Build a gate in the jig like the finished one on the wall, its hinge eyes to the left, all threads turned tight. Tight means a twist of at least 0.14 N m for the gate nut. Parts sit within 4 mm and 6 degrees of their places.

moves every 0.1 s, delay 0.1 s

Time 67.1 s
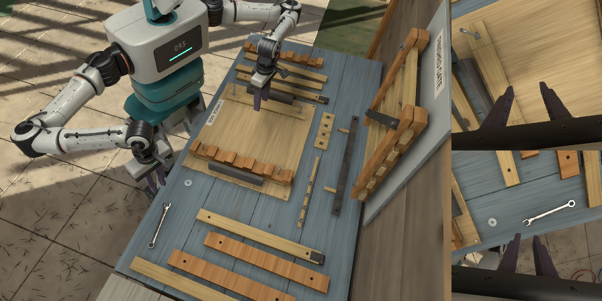C555 R445728373500600500429500430027e370669378 L537735474500600499446499416056e563677542

L525497544501505500500
L525497544501505500500
L525498543500504500500
L525498543500504500500
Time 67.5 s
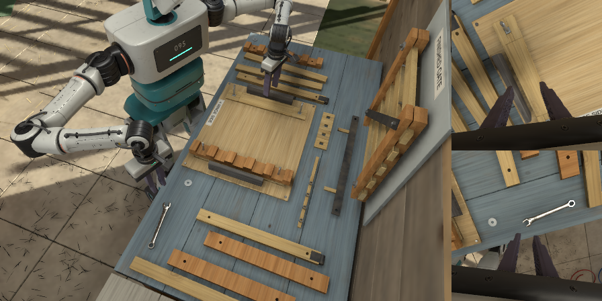C555 R445728373500600500429500430027e370669378 L548734494500600499440499420056e557674566

L526497544501505500500
L526497543501505499500
L526498543501504499500
L525498544501504500500
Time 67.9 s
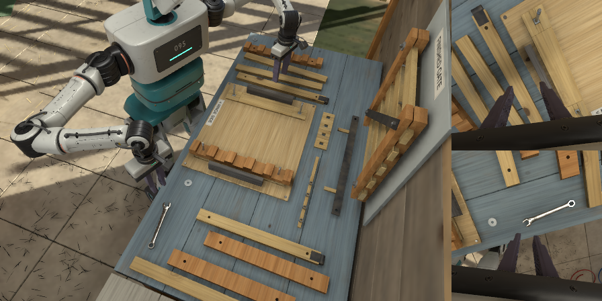C555 R445728373500600500429500430027e370669378 L560732513500600499434499425056e544669585

L525497543500504500500
L523497539500503500500e478498519
L519498533501502499500e484501512
L511499519501501499500e491498506
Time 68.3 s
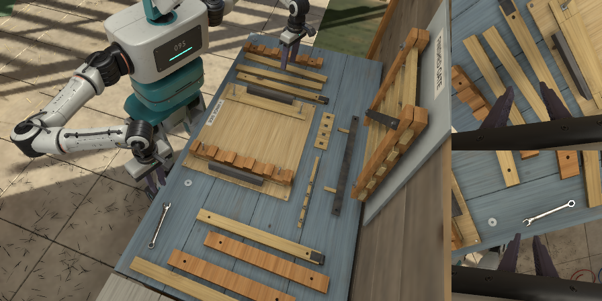C555 R445727373500600500429500430027e370669378 L570731531500600499431499428056e533666596

L503500506e498498501
hold
hold
B500500501
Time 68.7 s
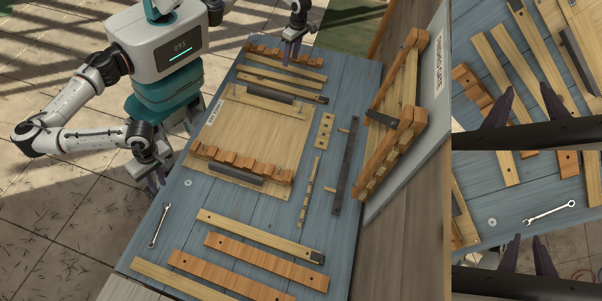C555 R445728373500600500429500430027e370669378 L572731535500600499430500428056e530666598

B501500509
B502500523
R501500500 L500501501 B503500539
B503500552
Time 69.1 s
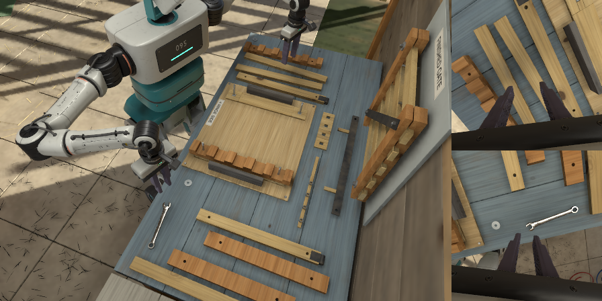C555 R451728373500600500432500427027e374669375 L570731541500600500434500425056e527666600

R501500501 L500500501 B504500561
R501500500500499500500 L500500501 B505500566
R501500500 B505501567
B505501564
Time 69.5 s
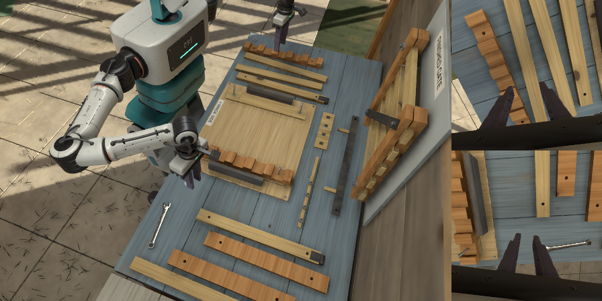C555 R477728377500600500448500414027e400669365 L561731565501600500449500414056e509666615

B504500556
B503500545
R499500499 B502500531
R499500499 L500500499 B501500515
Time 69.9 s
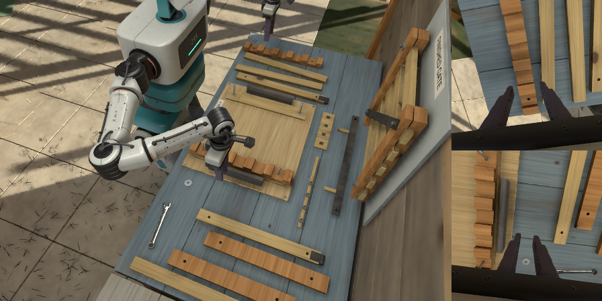C555 R498728385500600500463500407027e425669360 L551731584501600500464500407056e489666625

R499500499500501500500 L501500498
hold
hold
L500500501
